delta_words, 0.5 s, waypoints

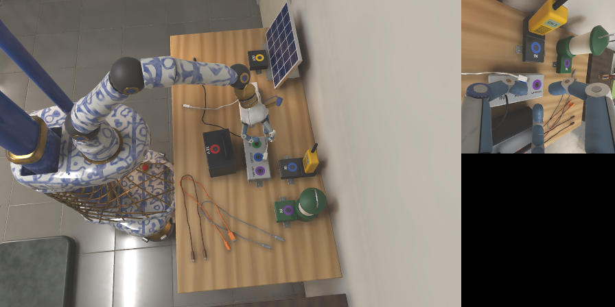R 96 1075 495, 36 81 -47, -36 -34 -87, 36, tips 0 -26 132, 22 13 133, -23 13 132. Base. Camera 2034, -2 93 38, 100 2 0

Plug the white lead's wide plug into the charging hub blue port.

R right 6 down 80 near 9 tipaway 11 cw 21 tipleft 2 open 1t500500500i500500500m500501500
